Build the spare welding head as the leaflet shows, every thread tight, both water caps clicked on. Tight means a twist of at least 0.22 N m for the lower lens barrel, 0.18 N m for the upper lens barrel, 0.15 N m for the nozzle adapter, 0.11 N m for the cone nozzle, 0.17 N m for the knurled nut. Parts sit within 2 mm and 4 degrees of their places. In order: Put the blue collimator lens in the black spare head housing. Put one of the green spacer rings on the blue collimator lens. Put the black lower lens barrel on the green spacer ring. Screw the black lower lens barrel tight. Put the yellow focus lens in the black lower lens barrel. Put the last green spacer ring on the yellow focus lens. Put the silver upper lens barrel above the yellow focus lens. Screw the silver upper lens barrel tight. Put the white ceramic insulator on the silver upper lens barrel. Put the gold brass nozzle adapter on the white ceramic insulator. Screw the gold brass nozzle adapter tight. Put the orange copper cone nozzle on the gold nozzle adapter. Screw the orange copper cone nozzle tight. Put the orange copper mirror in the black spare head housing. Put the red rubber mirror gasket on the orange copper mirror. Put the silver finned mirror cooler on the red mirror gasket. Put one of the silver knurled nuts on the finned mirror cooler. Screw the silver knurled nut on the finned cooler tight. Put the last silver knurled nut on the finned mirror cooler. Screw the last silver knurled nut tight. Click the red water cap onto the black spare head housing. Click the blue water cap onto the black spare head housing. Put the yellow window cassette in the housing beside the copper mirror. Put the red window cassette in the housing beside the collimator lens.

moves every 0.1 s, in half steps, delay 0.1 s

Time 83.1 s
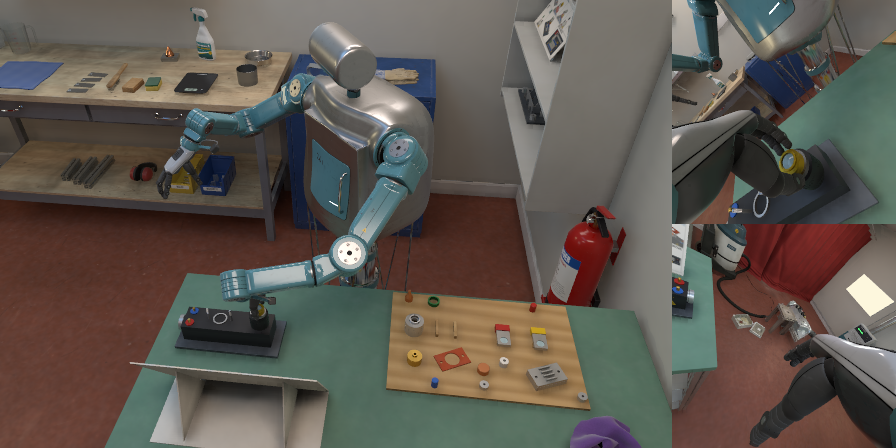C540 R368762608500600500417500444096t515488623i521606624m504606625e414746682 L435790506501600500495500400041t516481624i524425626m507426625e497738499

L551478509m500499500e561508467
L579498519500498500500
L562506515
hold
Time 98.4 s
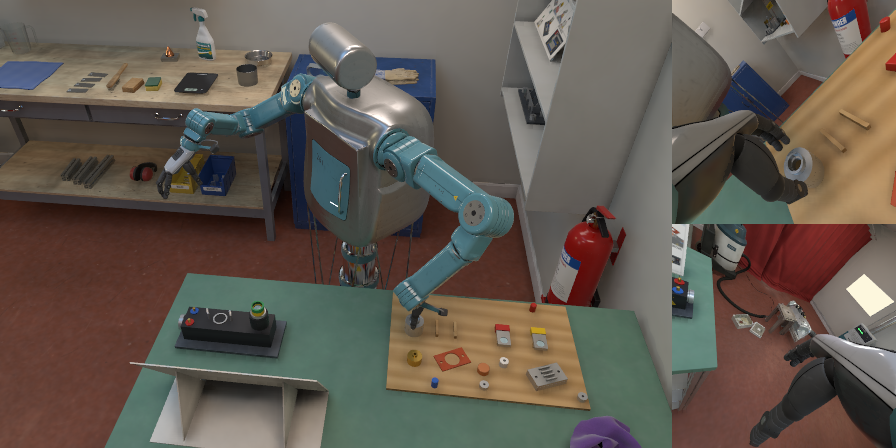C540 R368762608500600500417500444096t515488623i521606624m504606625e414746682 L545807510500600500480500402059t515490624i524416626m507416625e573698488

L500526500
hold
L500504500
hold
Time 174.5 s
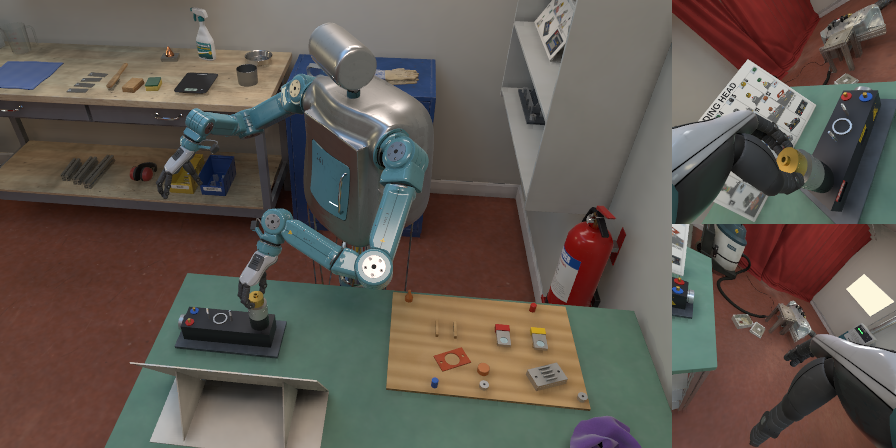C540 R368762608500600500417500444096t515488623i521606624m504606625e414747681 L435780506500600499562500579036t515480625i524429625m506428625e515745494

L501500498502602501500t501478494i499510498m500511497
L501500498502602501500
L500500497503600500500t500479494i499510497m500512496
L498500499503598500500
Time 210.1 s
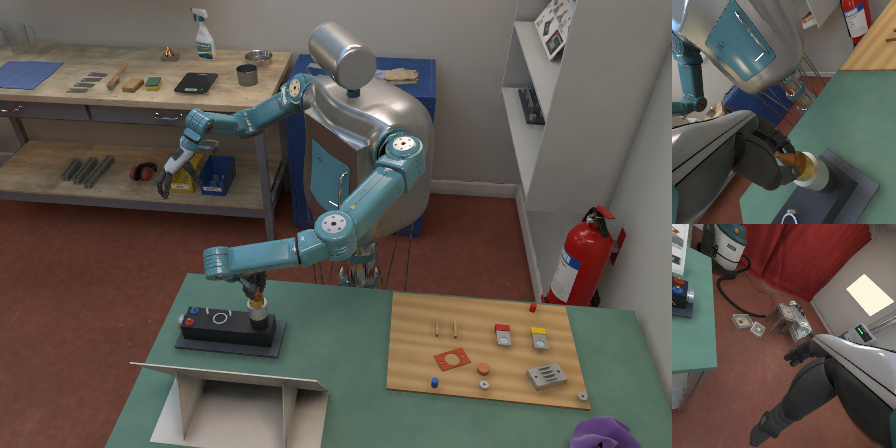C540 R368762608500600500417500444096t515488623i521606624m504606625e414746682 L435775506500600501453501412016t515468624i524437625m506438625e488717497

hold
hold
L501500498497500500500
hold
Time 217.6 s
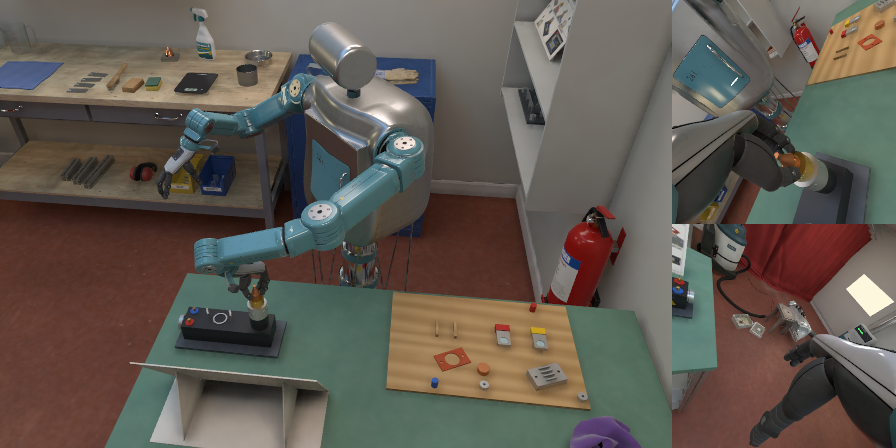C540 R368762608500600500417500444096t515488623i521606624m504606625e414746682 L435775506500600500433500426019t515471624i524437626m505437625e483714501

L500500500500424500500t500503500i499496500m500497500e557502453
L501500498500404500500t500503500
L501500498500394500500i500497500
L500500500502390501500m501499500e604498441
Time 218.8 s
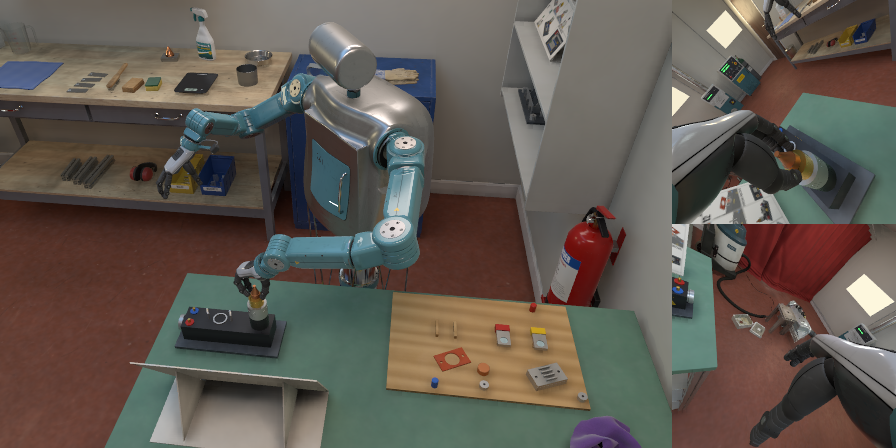C540 R368762608500600500417500444096t515488623i521606624m504606625e414746682 L436775506501600499592499461028t515475624i524432626m506432625e524709479

L500500500500426500500
L500500500500418500500
L497500500499404502500
L497498500499394502500
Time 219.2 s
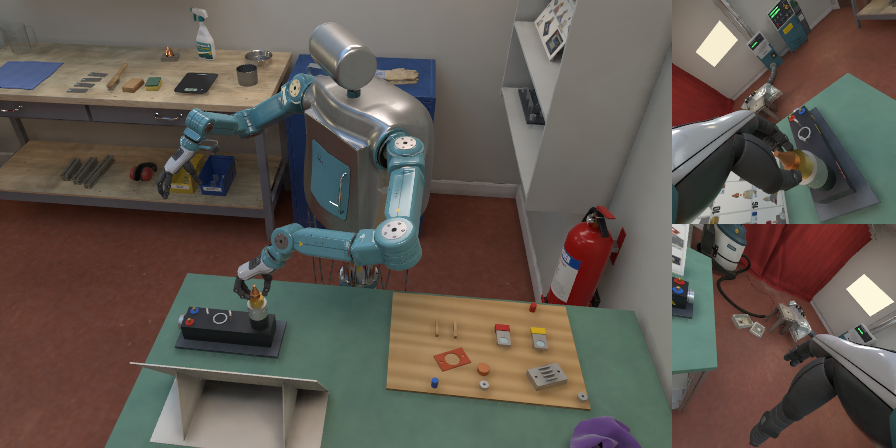C540 R368762608500600500417500444096t515488623i521606624m504606625e414746682 L436776506501600500599499515028t515475624i524432626m506432625e524711479

L497498500499390502500
L498500499499388502500e414526532
L498500499498388499500
L500500500498410499500
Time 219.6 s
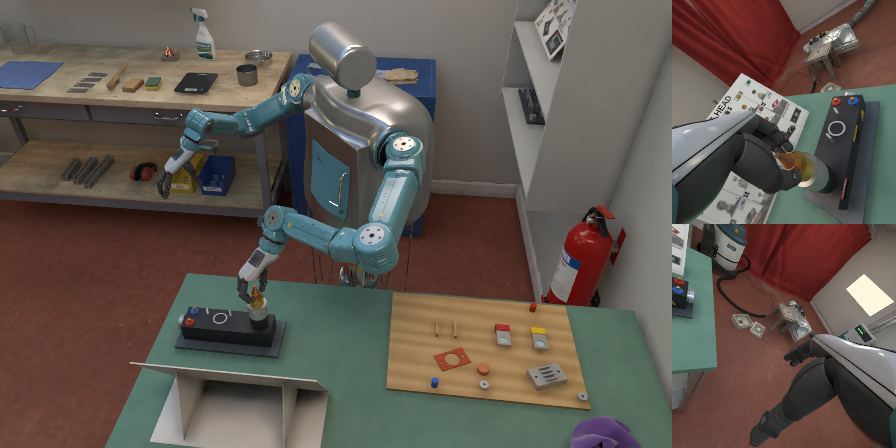C540 R368762608500600500417500444096t515488623i521606624m504606625e414746681 L435775506499600501559500581028t515475624i524432626m506432625e510717484

L500500503500452497500
L502502501
L502500501498498499500
hold
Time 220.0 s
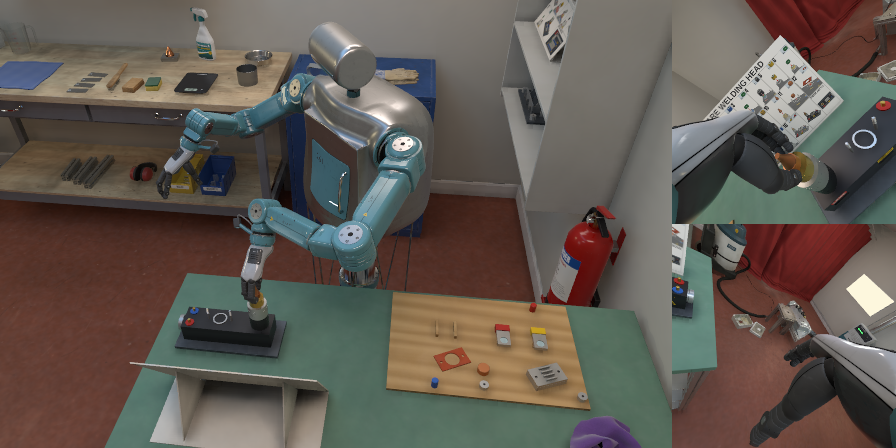C540 R368762608500600500417500444096t515488623i521606624m504606625e414746682 L435775506500600500521500598028t515475624i524432626m506432625e501720489

L500500500
hold
hold
L498500499
L498500499
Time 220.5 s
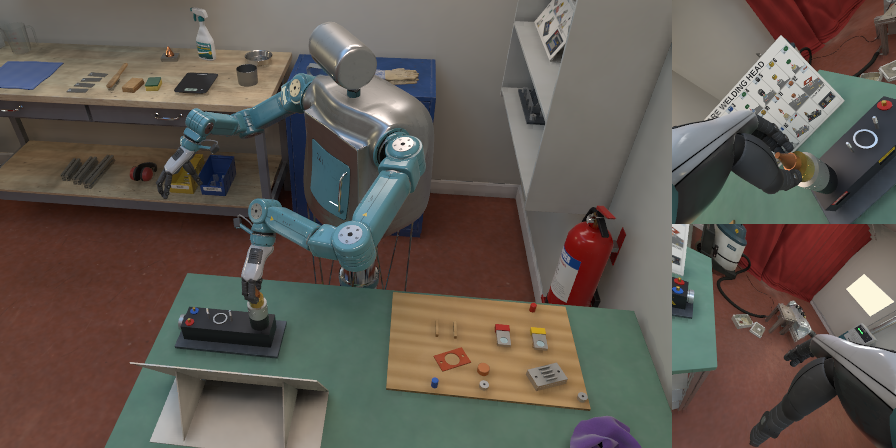C540 R368762608500600500417500444096t515488623i521606624m504606625e414746682 L436775506500600500521500598028t515475624i524432626m506432625e501720489

hold
hold
L500500500500504500500t500498500i500503500m500502500
L500500500500508500500t500495500i500506500m500505500
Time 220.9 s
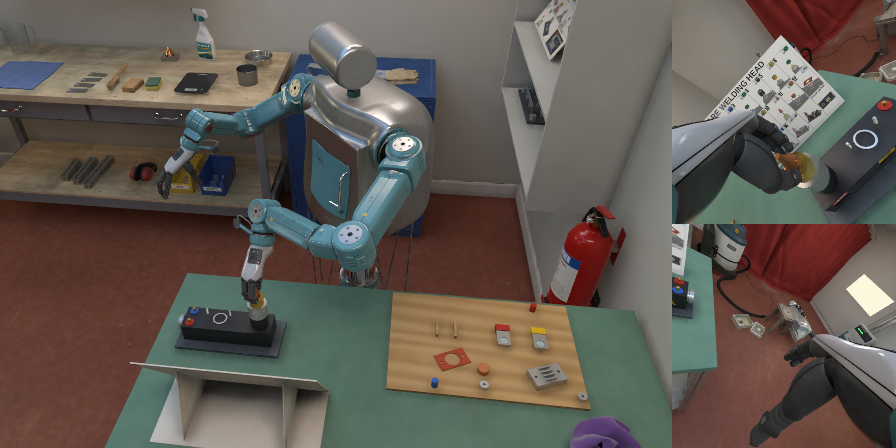C540 R368762608500600500417500444096t515488623i521606624m504606625e414746682 L435775506500600500521500598028t515475624i524432626m506432625e500720489

L500500500500514500500
L500500500500524500500t501500500i500506500m500505500
L501500498500550500500t500501500i500506500m500505500e538482477
L501502498501578498500i500504500m501500500
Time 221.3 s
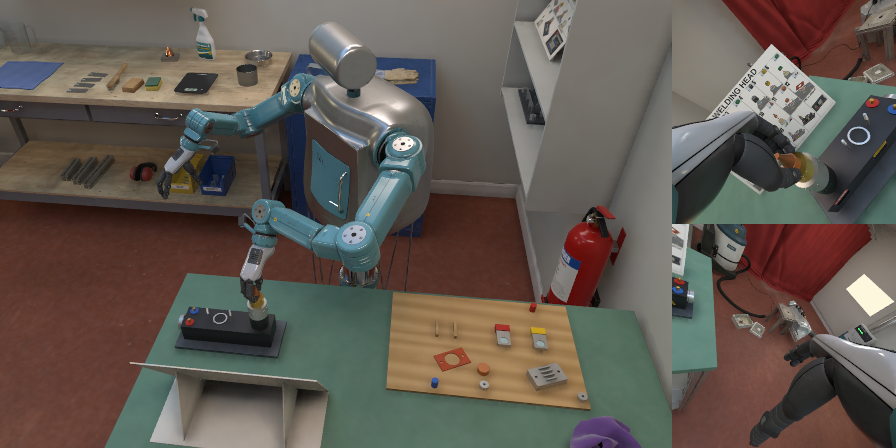C540 R368762608500600500417500444096t515488623i521606624m504606625e414746682 L435775506500600500536500593020t516473625i524438626m506438625e503720488

L503502500501598498500t500492498i499502499m500501499
L502500501503608500500t500485497i499505498m500503498e585472469
L503500502502610501500t501482495i498509496m499506497
L502500501502606501500t500485496m500506497
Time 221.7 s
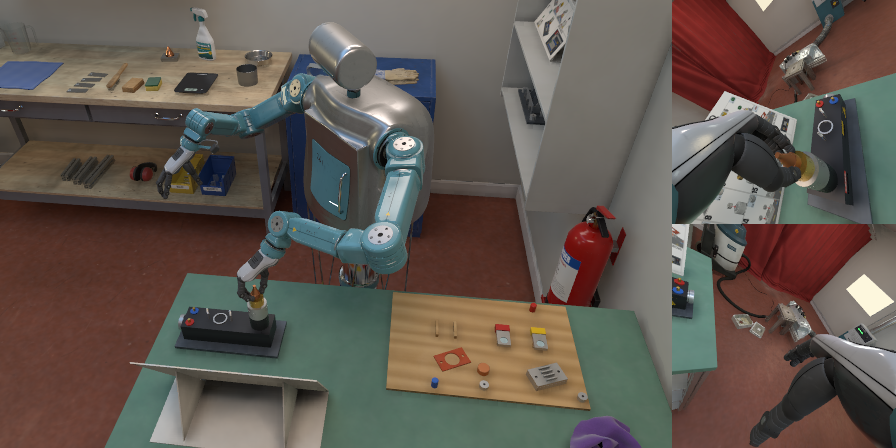C540 R368762608500600500417500444096t515488623i521606624m504606625e414746682 L435775506501600500588499547017t516470624i524438626m506439625e517715481

L500500500502594501500i498512496m500508497e530464491
L500498500503580500500
L502498501503572500500
L501500498502572501500
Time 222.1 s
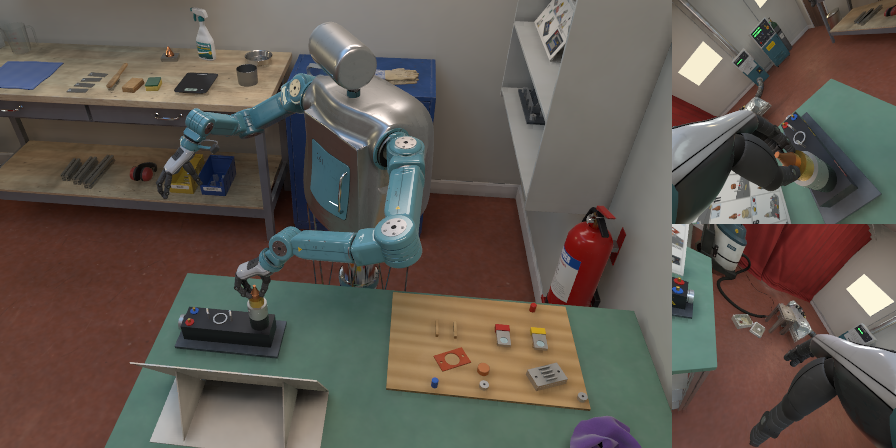C540 R368762608500600500417500444096t515488623i521606624m504606625e414746682 L435775506501600500599499483016t515469624i525438626m506439625e525708479

L501500498500572500500
L501498498500572500500e472512506
L501498498501580498500
L503500500501594498500
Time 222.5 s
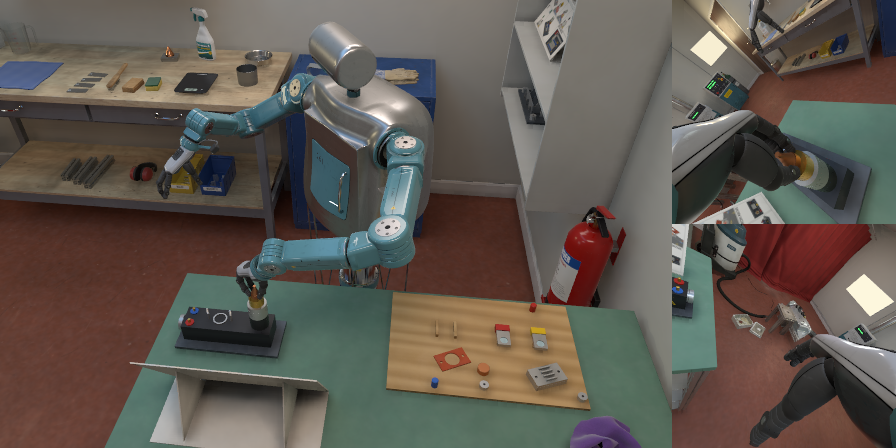C540 R368762608500600500417500444096t515488623i521606624m504606625e414746682 L435775506500600499576499435016t515469624i525438626m507439625e521709480

L503498500503606500500e418522527
L503498500503610500500
L501498498501612498500
L503498500498612499500e395500560
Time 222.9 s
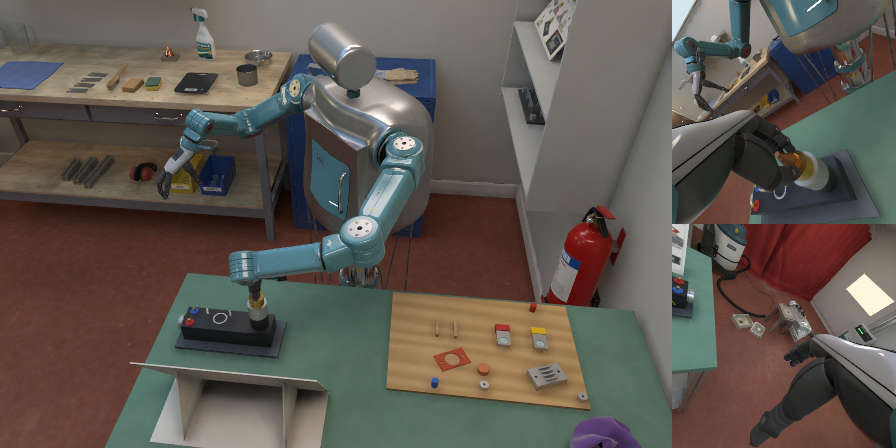C540 R368762608500600500417500444096t515488623i521606624m504606625e414747682 L435775506500600500510500401016t515469624i525438626m506439625e506713485

L503498500498610499500
L501498498498610499500t502489497i498510497
L501498498498582499500t503490497i498509497m500507497
L501498498498538499500t503491497i498508497
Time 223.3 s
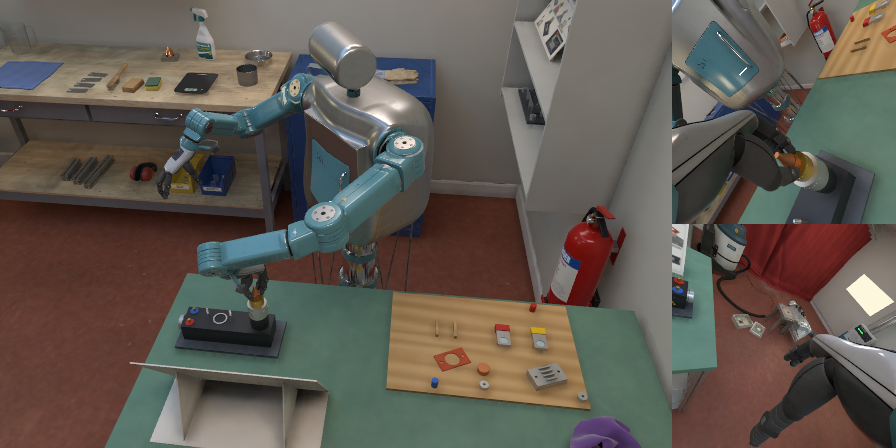C540 R368762608500600500417500444096t515488623i521606624m504606625e414746682 L435775506500600500436500423016t514470624i525439626m506439625e485714499

hold
L502498497500500500500t502488497i498509497
Lt502486497m499507497
L500500500500500500500t502485496i498510497m499508497
hold
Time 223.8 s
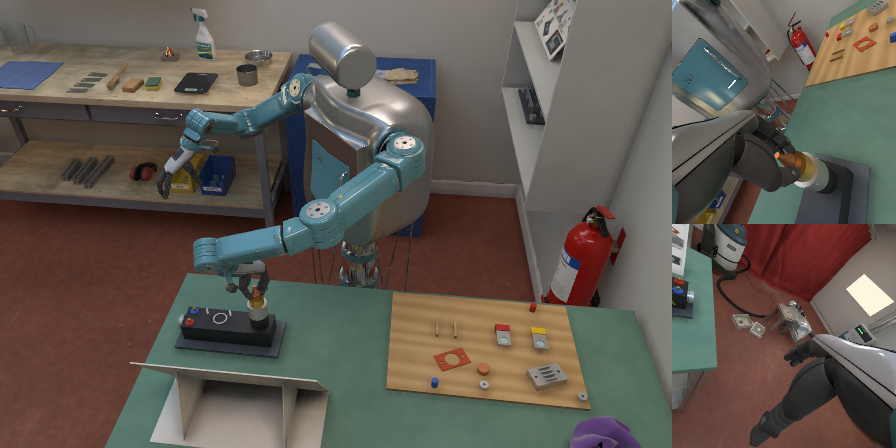C540 R368762608500600500417500444096t515488623i521606624m504606625e414746682 L435775506500600500429500429016t515470624i524439626m506439625e482714502

hold
Lt503485496
hold
L501500498500498500500t502492498i499505498m500504498
L501498498500494500500t500499500i500501500m500501500
L500498497500488500500t500501500i500499500m500499500
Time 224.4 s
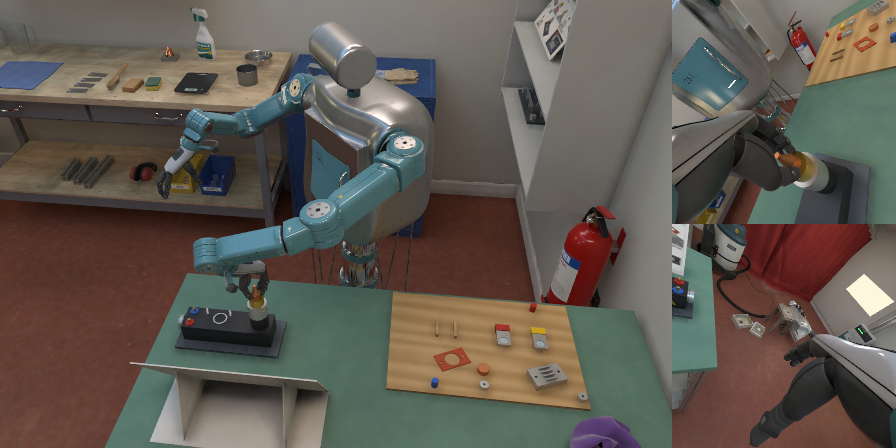C540 R368762608500600500417500444096t515488623i521606624m504606625e414746682 L435775506500600500430500429016t515470624i524439626m506439625e482714502

L500498497500484500500t500501500i500498500m500498500
L501500498500466500500t500502500i500498500m500498500
L500500500500436500500t500503500i500498500m500498500
L500500500500412500500t501504500i499494500m500496500e569504444
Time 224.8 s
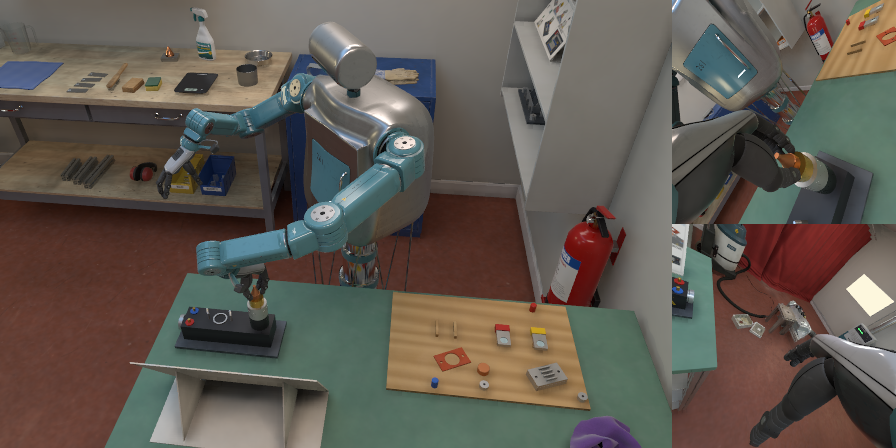C540 R368762608500600500417500444096t515488623i521606624m504606625e414746682 L435775506500600500446500416021t514472625i525436626m506436626e485714499

L500500500500398500500t501502500i499496500
L500500500500390500500m501497500
L500500500502388501500e607496447
L500498500500390503500
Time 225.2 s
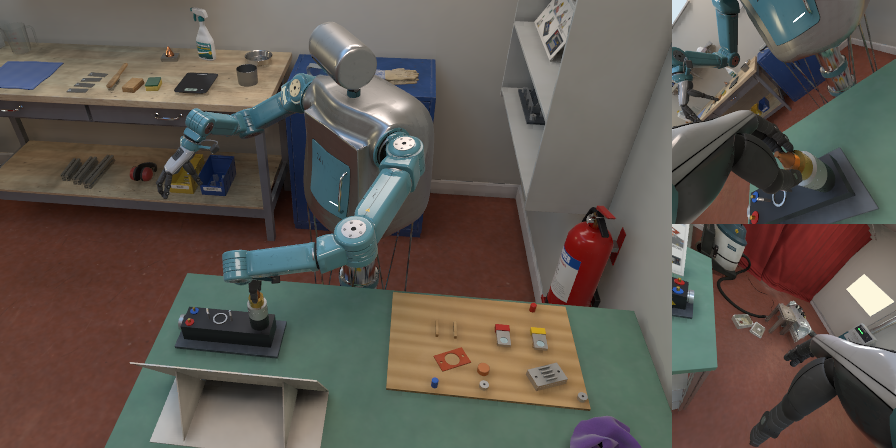C540 R368762608500600500417500444096t515488623i521606624m504606625e414746682 L435775506501600499518499402028t515475624i524432626m506432626e502715487

L500498500500392503500
L502500501500400503500e571468477
L500500503502416501500
L500498503502430501500
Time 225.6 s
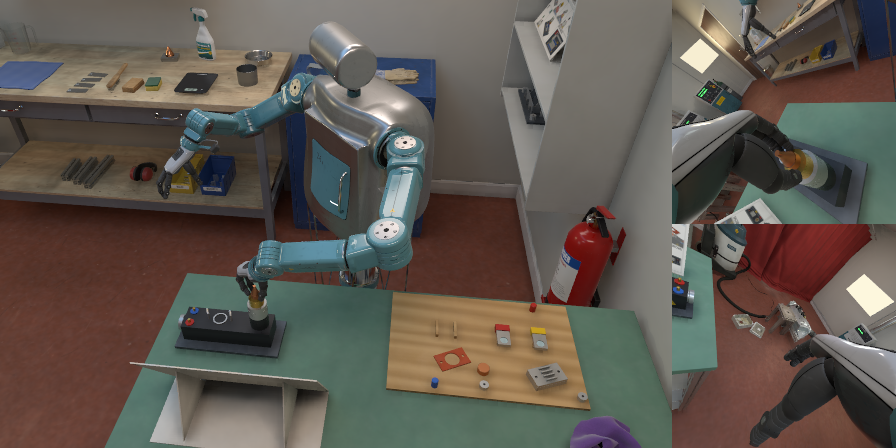C540 R368762608500600500417500444096t515488623i521606624m504606625e414746682 L436775505501600499581498441028t515475624i524432626m507432626e520711480

L500500503502434501500e514470495
L502500501502434501500
L502500501502434501500
L500500500500430500500
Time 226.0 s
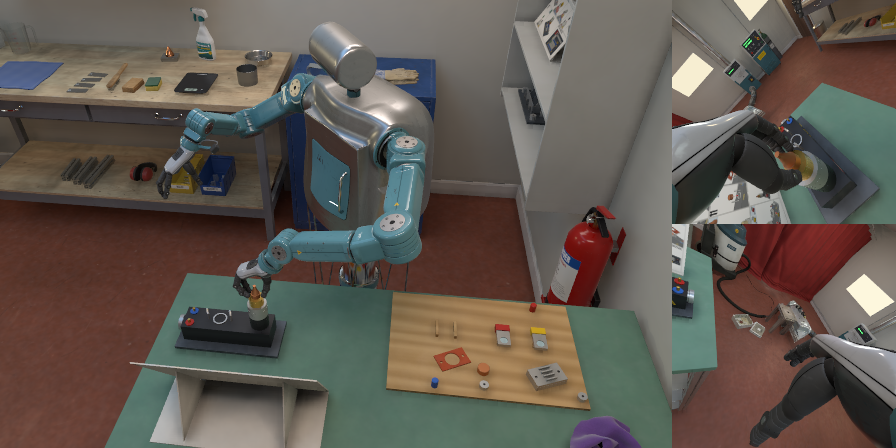C540 R368762608500600500417500444096t515488623i521606624m504606625e414746682 L436775506501600500599499485028t515475624i524432626m507432626e524705479

L497500500500418500500
L497500500499402502500e456524511
L497498500499392502500
L497498500499388502500e416520526
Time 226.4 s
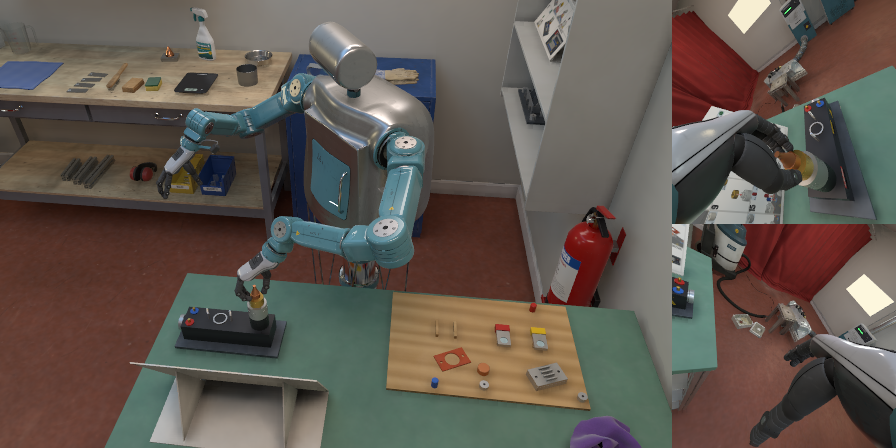C540 R368762608500600500417500444096t515488623i521606624m504606625e414746682 L436775506501600500588499547028t515475624i524432626m507432626e520709480

L498500499498388499500
L500502500498390499500
L502502501498422499500
L502500501498464499500
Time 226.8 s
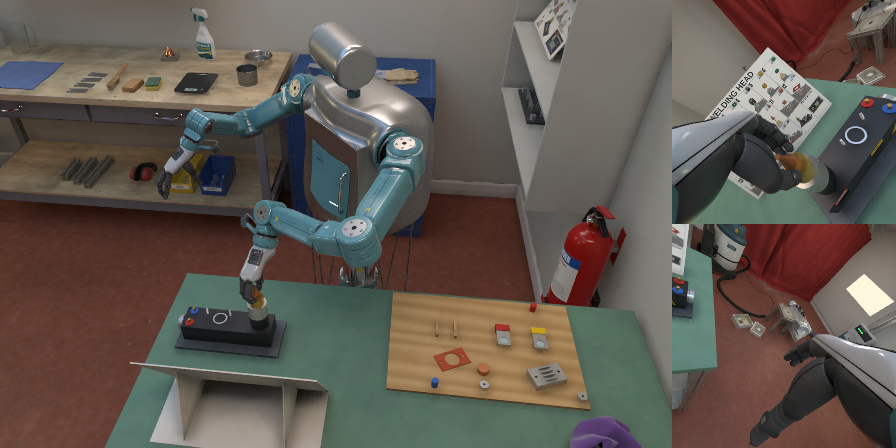C540 R368762608500600500417500444096t515488623i521606624m504606625e414746681 L435775506499600500529500596028t515475624i524432626m507432626e503714486

hold
L502502501500500497500
hold
Lt500498500i500503500m500502500
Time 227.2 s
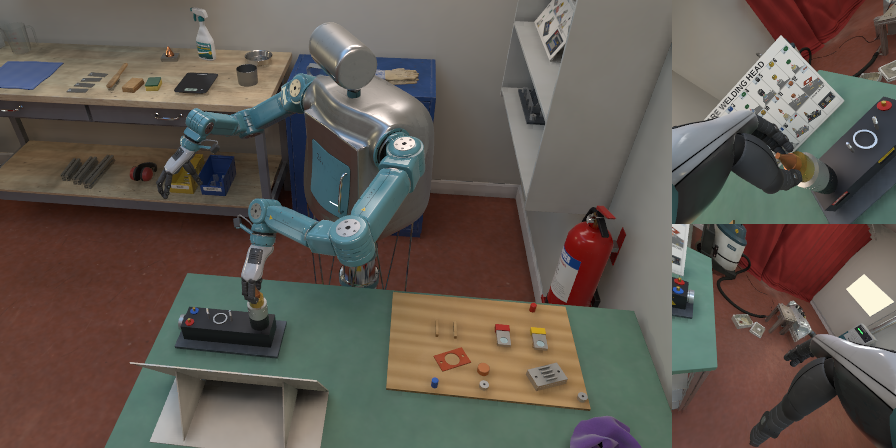C540 R368762608500600500417500444096t515488623i521606624m504606625e414746681 L435775506500600500521500598028t515475624i524432626m507432626e499716489

L500500500500502500500t500494500i500507500m500506500
L500500500500506500500
L500500500500512500500t500495500i500507500m500506500e506490495
L500500500500518500500t500499499i500503499m500501499
